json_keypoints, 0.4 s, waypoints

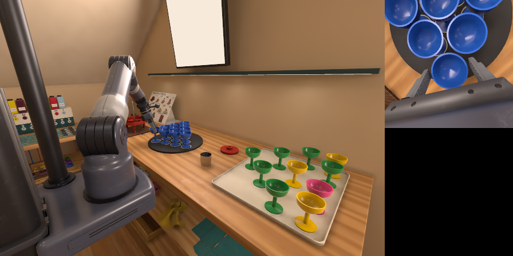R 483 447 99, 30 -18 -94, -51 -86 1, 84. Base. Camera -67 -523 445, 64 70 -30, 73 -68 -2
{"arm": {"points": [447.8, 469.2, 211.3, 510.1, 492.0, 98.5, 456.6, 402.4, 99.1]}, "base": [0.0, 0.0, 0.000]}

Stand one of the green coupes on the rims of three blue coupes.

{"arm": {"points": [458.3, 434.1, 248.8, 520.9, 458.5, 136.5, 468.6, 368.1, 136.3]}, "base": [0.2, -0.2, 0.000]}
